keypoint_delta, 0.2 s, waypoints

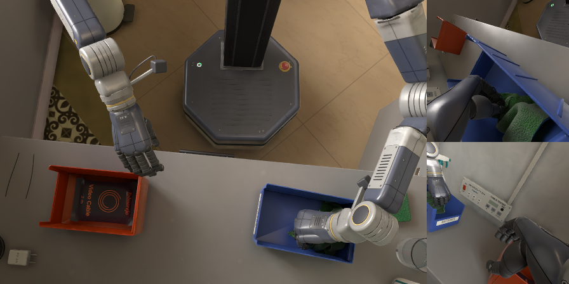R -129 875 136, 28 91 -32, 15 -37 -92, 50, tips 15 14 124, 21 79 125, 4 79 125, -12 80 122, -27 82 109. L 239 1011 -36, 15 92 -35, 92 -27 -30, 0, tips 14 -41 126, 22 -53 126, 4 -52 127, -12 -47 122, -28 -49 109. Camera 1067, 0 98 19, 100 0 0

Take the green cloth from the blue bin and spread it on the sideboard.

R500500500499501504501498496t500500500i500500500m500500500r500500500l500500500 L495482506500501500500501500t502480493i498510496m501507497r500499500l500500500
